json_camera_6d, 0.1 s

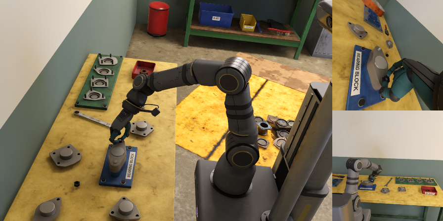R -162 107 1144, -13 81 57, -71 33 -63, 6, tips 14 26 90, 16 51 92, 5 38 53. Base. Camera 836, 11 -81 -58
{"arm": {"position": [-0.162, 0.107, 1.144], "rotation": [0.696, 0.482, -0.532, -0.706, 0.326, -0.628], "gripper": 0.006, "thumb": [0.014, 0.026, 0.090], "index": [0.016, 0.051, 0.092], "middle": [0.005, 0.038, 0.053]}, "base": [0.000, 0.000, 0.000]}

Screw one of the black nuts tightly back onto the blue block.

{"arm": {"position": [-0.159, 0.108, 1.146], "rotation": [0.231, 0.593, -0.771, -0.964, 0.030, -0.265], "gripper": 0.000, "thumb": [0.017, 0.042, 0.082], "index": [0.018, 0.035, 0.082], "middle": [0.005, 0.038, 0.053]}, "base": [0.000, 0.000, 0.000]}
